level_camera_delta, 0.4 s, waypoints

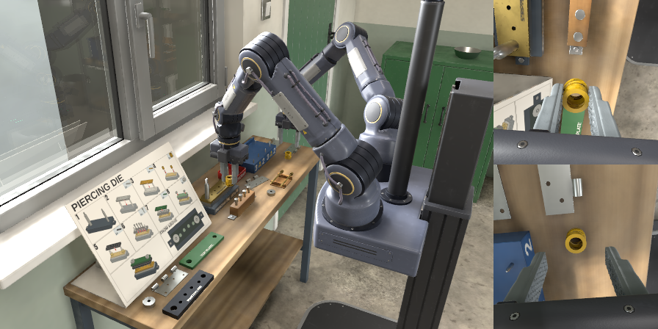R 183 790 1708, 0 100 0, 89 0 -46, 61. L -47 702 1242, 0 100 0, 89 0 -46, 25. Base. Camera 862, 0 46 89, 100 -1 0

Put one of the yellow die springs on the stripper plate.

R500500500500500500500 L422505565500500500475 B500500500
